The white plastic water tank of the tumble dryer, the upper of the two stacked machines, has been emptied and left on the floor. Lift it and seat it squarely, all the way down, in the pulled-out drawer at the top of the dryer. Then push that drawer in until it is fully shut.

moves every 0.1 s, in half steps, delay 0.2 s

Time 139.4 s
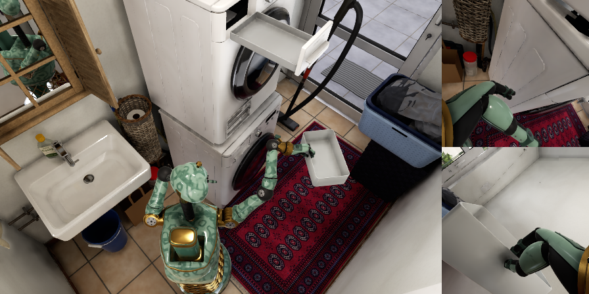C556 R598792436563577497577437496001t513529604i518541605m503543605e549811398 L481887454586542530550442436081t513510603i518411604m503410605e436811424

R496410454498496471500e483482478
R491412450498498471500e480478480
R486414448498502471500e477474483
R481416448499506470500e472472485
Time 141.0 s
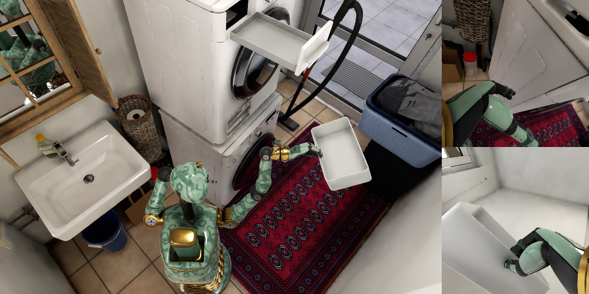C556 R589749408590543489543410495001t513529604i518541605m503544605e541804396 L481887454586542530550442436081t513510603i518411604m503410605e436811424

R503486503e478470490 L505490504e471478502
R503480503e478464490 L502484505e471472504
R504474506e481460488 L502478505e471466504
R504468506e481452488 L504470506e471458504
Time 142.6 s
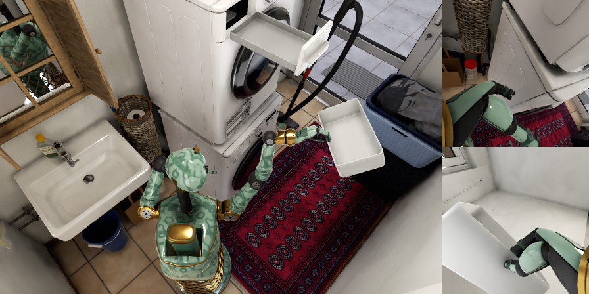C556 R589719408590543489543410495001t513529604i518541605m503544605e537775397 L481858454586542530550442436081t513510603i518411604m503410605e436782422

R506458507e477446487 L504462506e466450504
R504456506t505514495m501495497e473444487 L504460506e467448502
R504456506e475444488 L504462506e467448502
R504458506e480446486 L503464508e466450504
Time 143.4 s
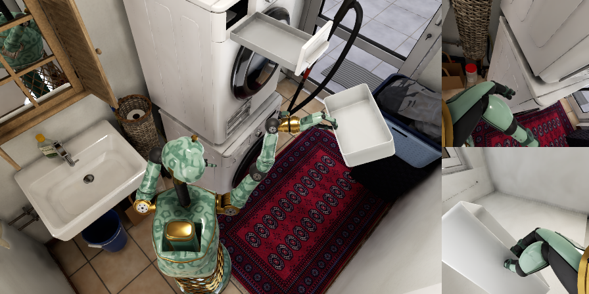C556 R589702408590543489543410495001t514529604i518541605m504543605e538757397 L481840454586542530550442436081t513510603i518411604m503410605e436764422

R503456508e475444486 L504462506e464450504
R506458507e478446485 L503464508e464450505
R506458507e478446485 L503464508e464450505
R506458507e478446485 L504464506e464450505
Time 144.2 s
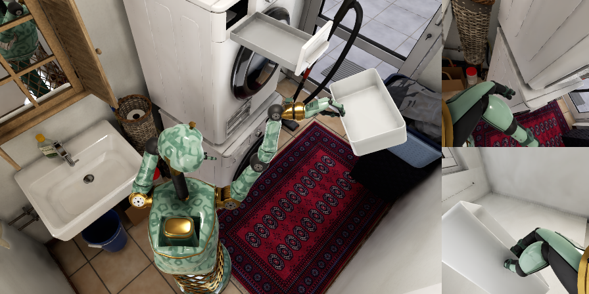C556 R589685408590543489543410495001t514529604i518541605m503544605e537739398 L481822454586542530550442436081t513510603i518411604m503410605e436747422

R506456507e476444484 L503462508e462448505
R505456508e478444485 L503462508e463448503
R506454507e475444486 L505462508e463448503
R506454507e476444484 L505462508e462448505
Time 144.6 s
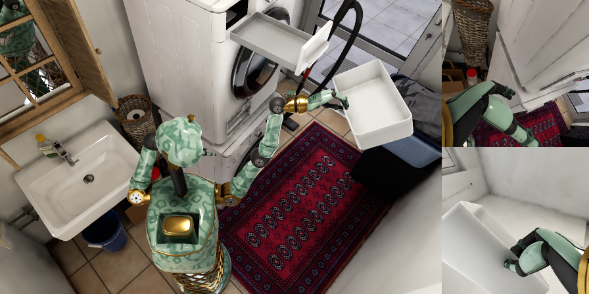C556 R589676408590543489543410495001t514529604i518541605m503543605e537731398 L481814454586541530550442436081t513510603i518411604m503410605e437738422

R506454507e473442486 L504460506e460446504
R506456507e476444484 L503462508e460448504
R505456508e476444484 L503464508e462448505
R507452509e471442487 L503462508e460448504
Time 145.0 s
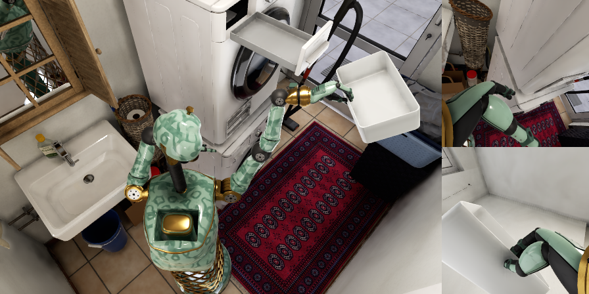C556 R589667408590543489543410495001t514529604i518541605m503543605e537722398 L481805454586541530550442436081t513510603i518411604m503410605e437729422

R508452507e473442486 L505460508e460446504
R506452507499498497500e477444483 L505462508e460446504
R506456507e477446483 L503464508e460450504
R506458507e474446484 L503466508501498503500e459450506
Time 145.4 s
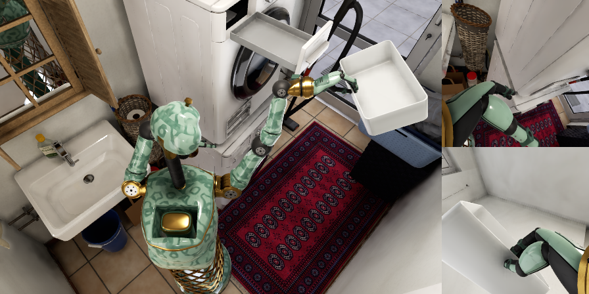C556 R589658408590543489542410495001t514529604i518542605m503543605e537713398 L481796454586541530550442436081t513510603i518411604m503410605e437720422

R505462508e481450482 L503470508e460454509
R505466508e495454479 L505476510e463458512
R508474507e500460478 L505482510e463464514
R508482507e491468479 L505490508e460472510
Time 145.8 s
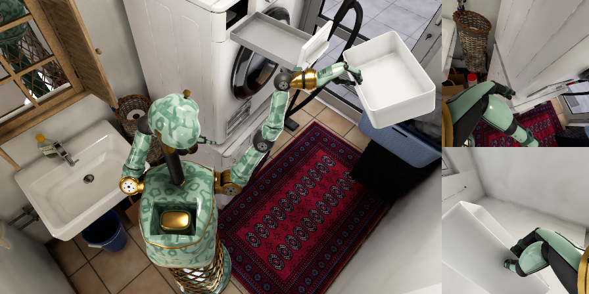C556 R589651408590542489542409496001t514529604i518541605m503543605e539706397 L481789454586542530551442436081t513510603i518411604m503410605e437713423

Re480476484 L503496508e459480506
Le458482503
hold
hold
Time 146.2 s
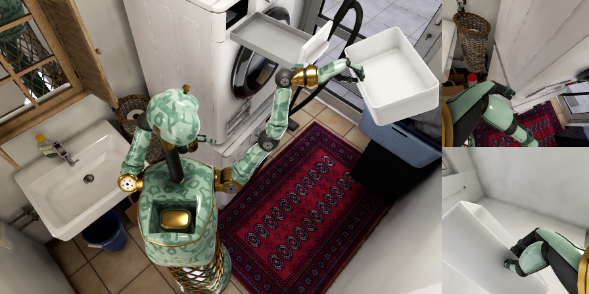C556 R589649408590542490542409496001t514529604i518542605m503543605e541704397 L481787454586542530551442436081t513510603i518411604m503410605e438711423

hold
R498482506500498496500
R485470505500494489500
R466454506500490483500
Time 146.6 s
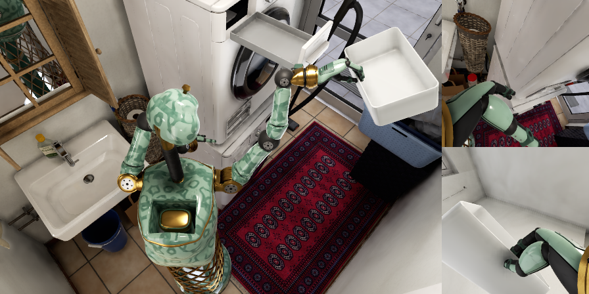C556 R589648408590542490541409496001t514529604i518542605m503543605e541704397 L481787454586542530551442436081t513510603i518411604m503410605e438711423

R450440507500486477500
R436438510499482474500
R427442517500480477500
R424452525501480481500
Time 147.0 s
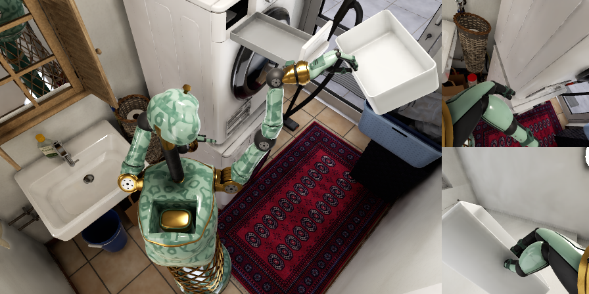C556 R577636409596527500527404499001t514529604i518542605m503543605e536701395 L481787454586542530551442436081t513510603i518411604m503410605e437711423

R424462531501480485500
R422476537502480490500
R420488540503480493500
R421498545502478494500
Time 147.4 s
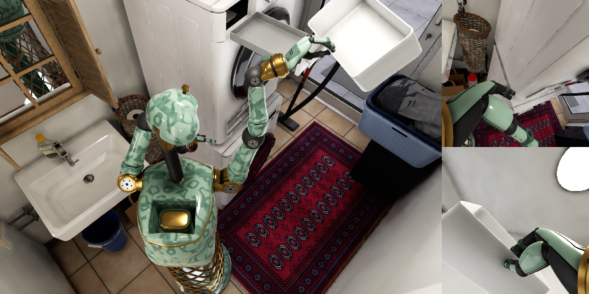C556 R559627415597517515517401502001t514529604i518542605m503543605e526697396 L481787454586542530551442436081t513510603i518411604m503410605e438711423

R424506548501478496500
R425512551503480499500
R428520554501480503500
R431526557501480503500
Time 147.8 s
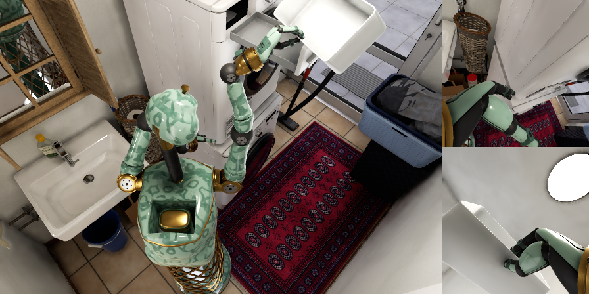C556 R540626425594514530514401502001t514529604i518542605m503543605e517696399 L481787454586542530551442436081t513510603i518411604m503410605e438711423

R437532559502480501500
R452534559500480500500
R466534556500482500500
R476536557501482503500 L507502509
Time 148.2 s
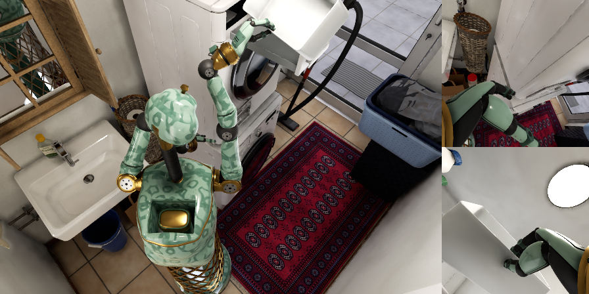C556 R524630438589516544515401505001t514529604i518542605m503543605e508697403 L481787454586541530550442436081t513510603i518411604m503410605e438711423

R483540566500478504500
R495542571499476504500
R511544566498478506500e482508514
R527542559495480509500e482506513
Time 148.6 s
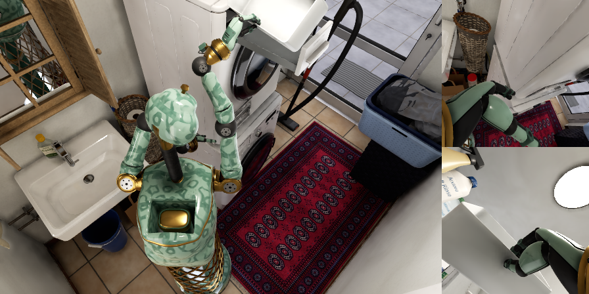C556 R518636453580518556517402507001t514529604i518542605m503543605e510699408 L481787454586541530550442436081t513510603i518411604m503410605e438711423

R538540551491482512500
R540538541491484512500
R537534531491486512500t503513496i498492497
R533528525491488512500
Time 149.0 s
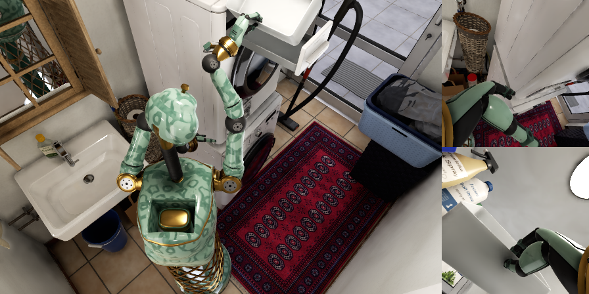C556 R524644465570528565524404516001t514528604i518542605m503543605e518702413 L481787454586542530550442436081t513510603i518411604m503410605e438711423

R523522517493492508500
R513516511497496503500
R505508508499498502500
hold
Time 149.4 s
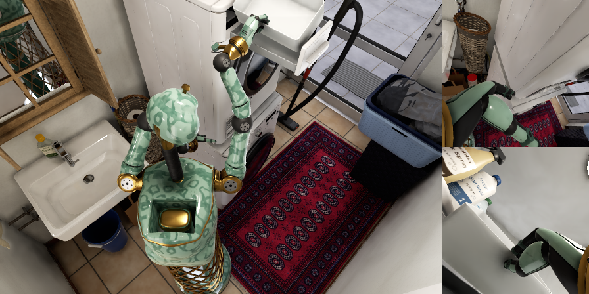C556 R528648468564536568529407522003t514528604i517544606m503543605e521703413 L481787454586542530551442436081t513510603i518411604m503410605e438711423

R506504502
hold
hold
R509510505496498499500
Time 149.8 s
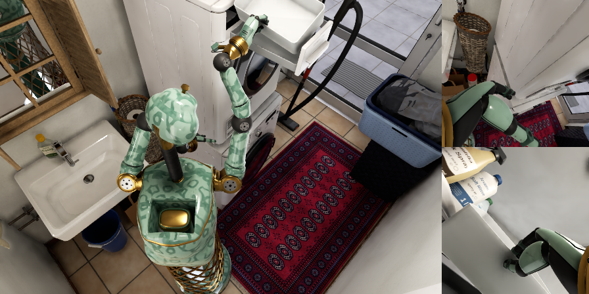C556 R528648468564537568529407523003t514528604i517544606m503542605e521703413 L481787454586542530550442436081t513510603i518411604m503410605e438711423

R512518509492494499500t502514496m500498499
R515526512487492501500
R515530510484490503500
R507528505483492504500
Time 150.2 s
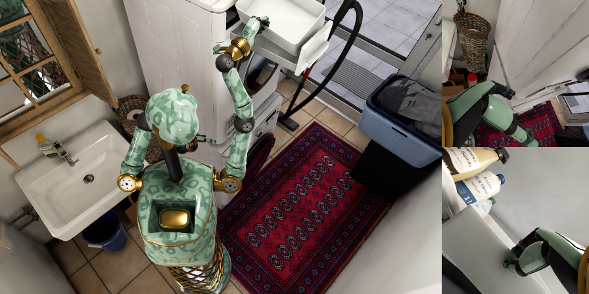C556 R530651469561541568529409529002t514528604i517544606m503542605e524704413 L481787454586542530550442436081t513510603i518411604m503410605e438711423

R501522498487496506500
R495520492491498507500
R493520491492498505500
R496516494494500504500
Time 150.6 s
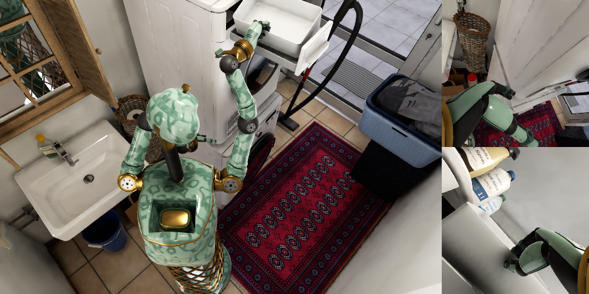C556 R530656468557550565531414539003t514528605i517544606m503543605e526704413 L481787454586542530551442436081t513510603i518411604m503410605e438711423

R501512498496500505500
hold
Rt501513495i500489495
hold
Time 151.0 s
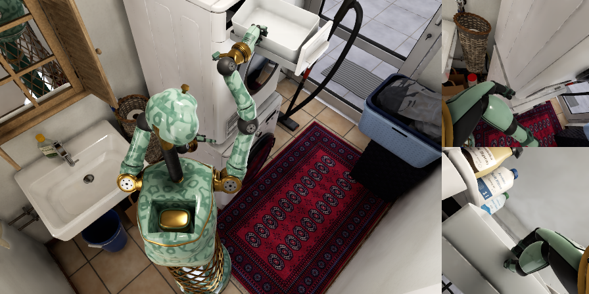C556 R528658467555554563534416543002t514528605i517544606m503543605e526703412 L481787454586542530550442436081t513510603i518411604m503410605e438711423

hold
hold
hold
hold
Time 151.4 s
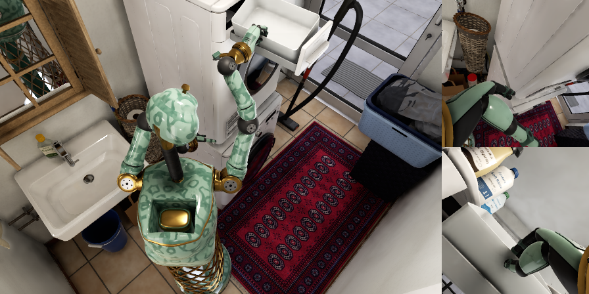C556 R528658467555554563534416543001t513529604i517543605m503543605e526703412 L481787454586542530551442436081t513510603i518411604m503410605e438711423

R504502506
hold
hold
R505504504
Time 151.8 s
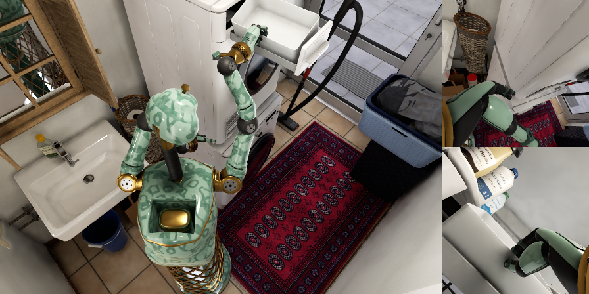C556 R528658467555554563534416543001t513529604i517542605m503543605e525703412 L481787454586542530551442436081t513510603i518411604m503410605e438711423

hold
Rt500510497i500493497m501499498
R505504504t500508498i500494498m501499499
Rt500507498i500494498m500500499
R506506507502498501500t500507499i499494498
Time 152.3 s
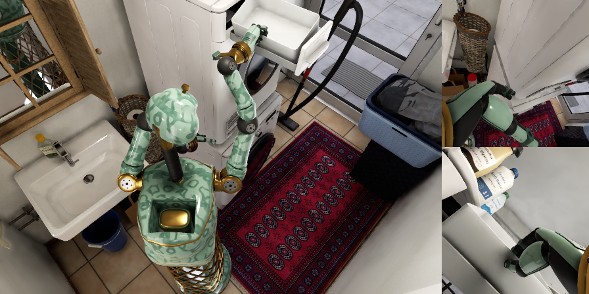C556 R528658467555554563534416542002t513529604i518543605m504543605e525703412 L481787454586542530551442436081t513510603i518411604m503410605e438711423

R506508507502496501500t500506499
R506508507501496503500i499494498m500499500
hold
Rt500506498
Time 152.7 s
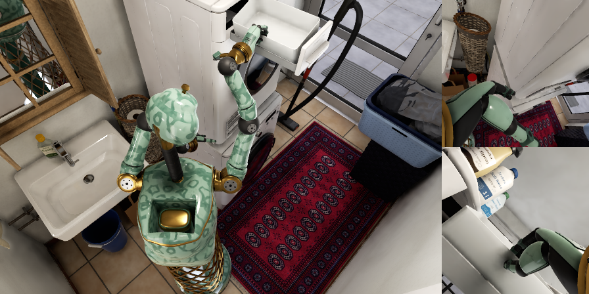C556 R529659467554554565534416542004t513527605i518545606m503544605e527704413 L481787454586542530551442436081t513510603i518411604m503410605e438711423

R503502503m501500500
hold
hold
R505504504t500503500i500497499
R508504507t500500501i500499500
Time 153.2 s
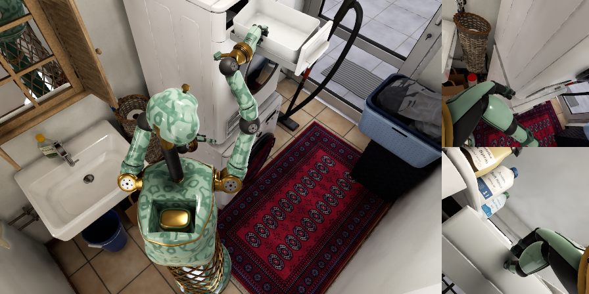C556 R529659468553555565534416542005t513527604i518545606m504544605e527704413 L481787454586542530551442436081t513510603i518411604m503410605e438711423

R509504510t500499500i500501500m500501500
R510504512t500497500i500502500m499503500
R511504515t500496499i499502499m499504499
R513506518t500492499i500510498m500510499
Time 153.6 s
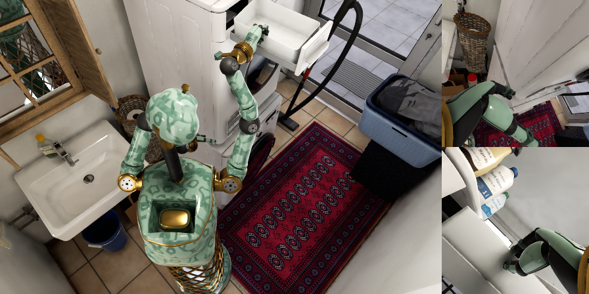C556 R530659468553554565534416542009t513526605i518549607m504546605e527704413 L481787454586541530550442436081t513510603i518411604m503410605e438711423

R513506516t500482499i500520496m500518500
R512504513i500520495m500516501
R512504513i500510499
R510502512t500500501i500501501
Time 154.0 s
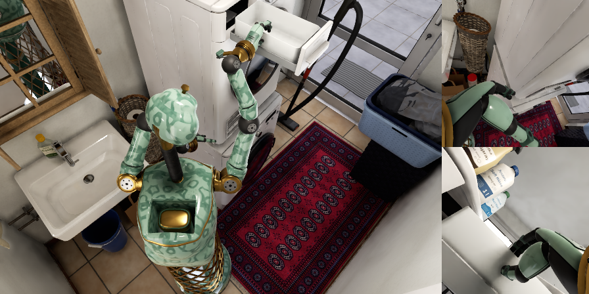C556 R531659470553554565534416542040t513511604i518565604m504562605e527704413 L481787454586542530550442436081t513510603i518411604m503410605e438711423

R507498509503500499500t500504501m500501500
R503494503506500496500t500506501i500498501
R498490495508500495500t500505500
R493490485509500493500
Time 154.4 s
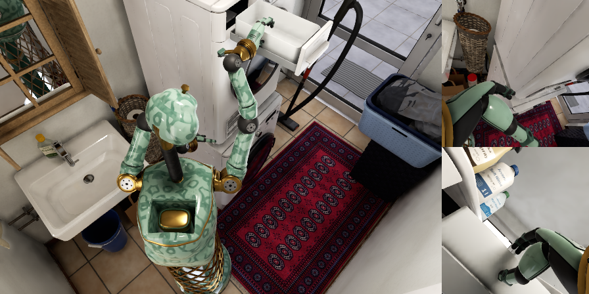C556 R532657471554552566533415540042t513511605i518566605m504566606e526704414 L481787454586541530550442436081t513510603i518411604m503410605e438711423

R487494472510498491500t500501500
R483498461510498491500e482484485
R486502465508500495500t500499500
R490504477505500498500
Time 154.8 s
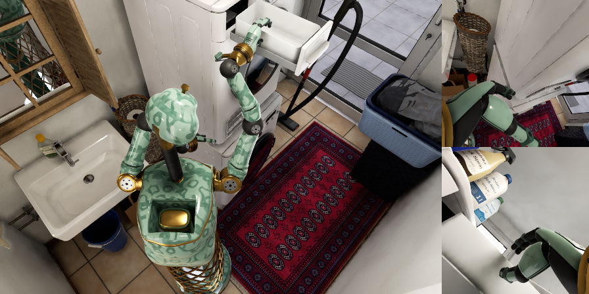C556 R528655464557543570527410533039t513514605i518566606m504566606e532706412 L481787454586542530550442436081t513510603i518411604m503410605e438711423

R497504490
hold
hold
hold
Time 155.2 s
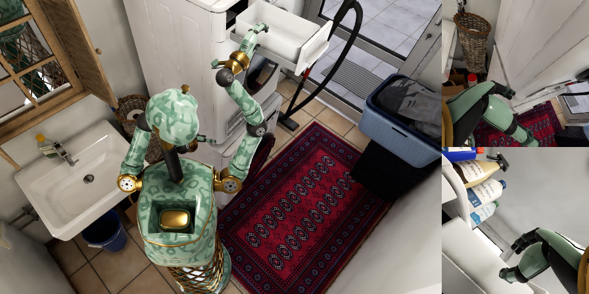C556 R526655460558540571526408531040t513513605i518566606m504566606e533706411 L481787454586542530550442436081t513510603i518411604m503410605e438711423

hold
R505502504
R511502500501498498500t500505500i500494500m500494500
R523504491504494495500
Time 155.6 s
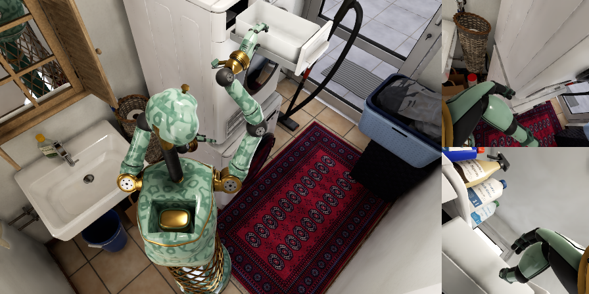C556 R526655461558541571526409531040t513513605i518566606m504566606e533706411 L481787454586542530550442436081t513510603i518411604m503410605e438711423

R543506476509488493500t500505500i500494500m500494500
R567510459514484490500t500505500i500494500m500494500
R584512447519480490500t500505500i500494500m500494500
R590514442521478489500t500505500i500494500m500494500
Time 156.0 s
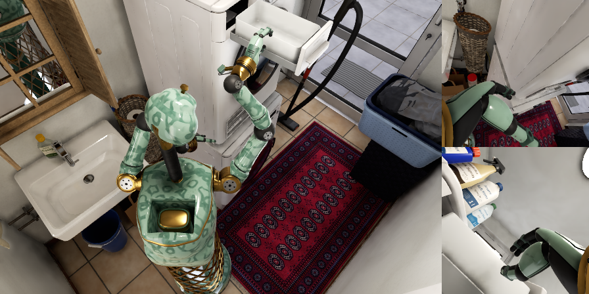C556 R534655454554532578518405526027t513518605i518558606m504558606e546712407 L481787454586541530550442436081t513510603i518411604m503410605e438711423

R590514444522478487500t500505500i500494500m500494500e545540466
R589514452523480485500t500505500i500494500m500494500e539544464
R587516473524482488500t500505500i500493500m500494500e532542456
R585518500523484490500t500506500i500493500m500494500
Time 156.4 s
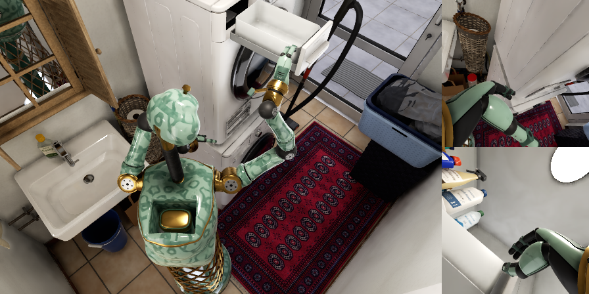C556 R553657440543512589505401510014t513524605i518551606m504551606e562729397 L481787454586542530551442436081t513510603i518411604m503410605e438711423

R572518523519486490500t500506499i500493499m500494499
R553516541513486494500t500506499m500495499
R528510545508488497500t500505500
R502506539501490498500
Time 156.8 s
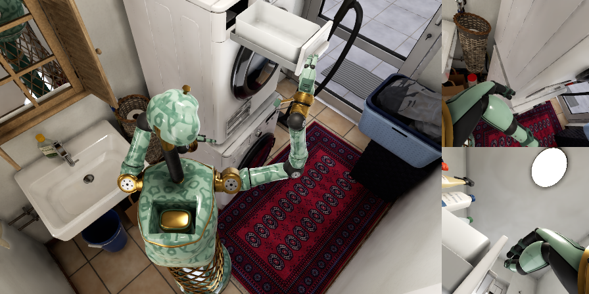C556 R568661442534495594499400495000t513531604i518543605m504543605e567741390 L481787454586542530551442436081t513510603i518411604m503410605e437711424

R480502535498492499500t500504500i500499500
R467500537496490500500t500505498i500497499m500499499
R457500546496488500500t502517492i499488495m500494497
R447500555494486500500t501511496i499492497m500496499
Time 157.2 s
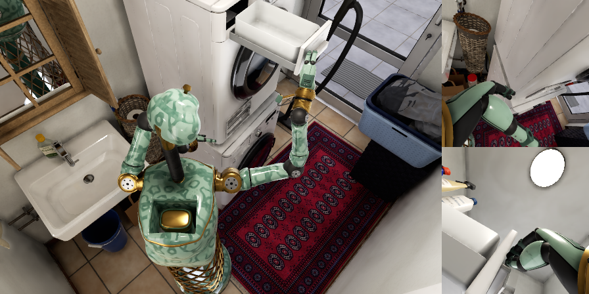C556 R564661449528495596499400495000t513534605i518543605m504542605e567740392 L481787454586542530551442436081t513510603i518411604m503410605e437711423

R441500561494484500500t500502499i498497499m500499500
R440500563494484500500
R442500563494484500500i499498499
R445500560493484502500t501503499i500498499
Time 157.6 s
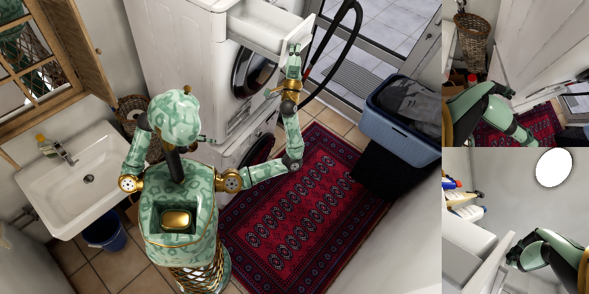C556 R550661460518499598499400499000t512534604i517542605m504540604e564736398 L481787454586542530551442436081t513510603i518411604m503410605e437711424

R445500560493484502500e466458549
R443502560494484500500e463460552
R441502559494484500500
R441500561494484500500
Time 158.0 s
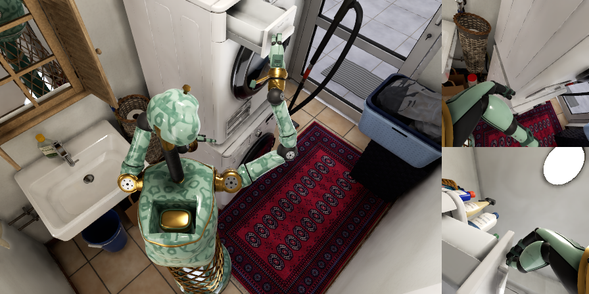C556 R537661471507503600499400503000t512534604i518542605m504540604e560732406 L481787454586542530551442436081t513510603i518411604m503410605e437711423

R441500561494484500500
R441500559494484500500
R447500555494486500500
R456500549496488500500
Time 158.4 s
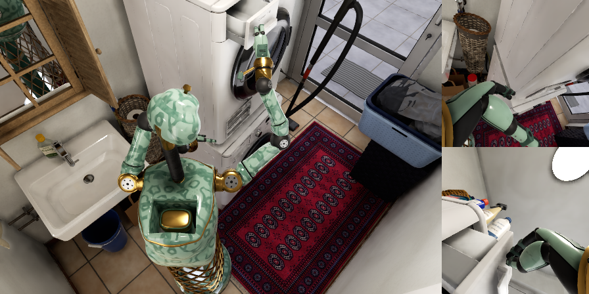C556 R522661483495507600499400507000t512534604i518542605m504540604e554727414 L481787454586542530551442436081t513510603i518411604m503410605e437711423

R465502540496490500500
R475502533496492500500
R483500528496494499500
R486500525498496499500i500498500
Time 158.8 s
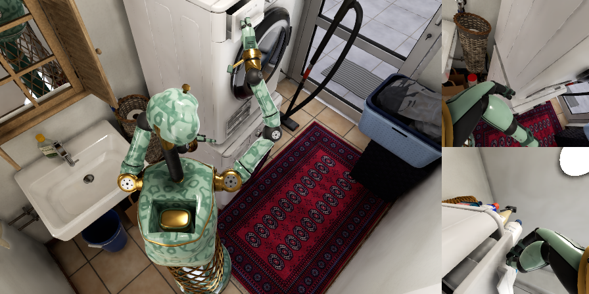C556 R513661490488510599499400510000t512534604i518542605m504540604e548724419 L481787454586542530551442436081t513510603i518411604m503410605e438711423

R487500523498496499500t500502499
R487502523
R489502524498496499500
R490500522
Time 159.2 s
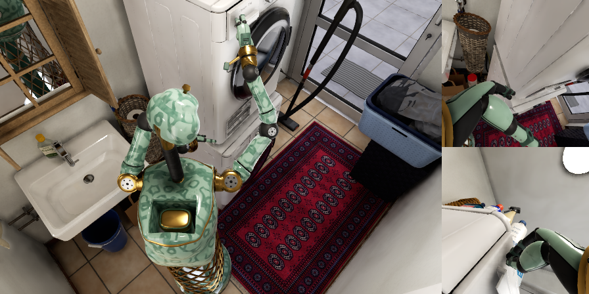C556 R509661493485510598498401510000t512534604i518542605m504540604e545723421 L481787454586542530551442436081t513510603i518411604m503410605e438711423

R492500521t500503499
R498500516498498499500e463482514
R498502516
hold
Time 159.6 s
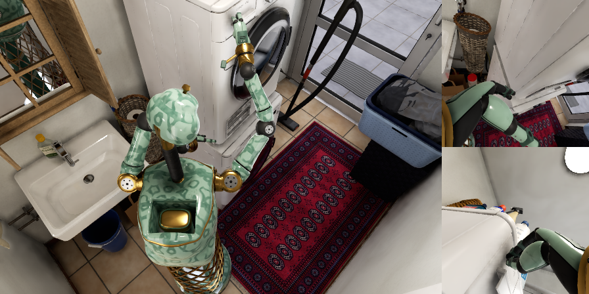C556 R507661495484510598498401510000t512534604i518541605m504540604e542723423 L481787454586542530551442436081t513510603i518411604m503410605e438711423

hold
hold
R506502507496502499500t500499500i501504501m500504502 L502504511
R514504497t500481503i502522504m499522505
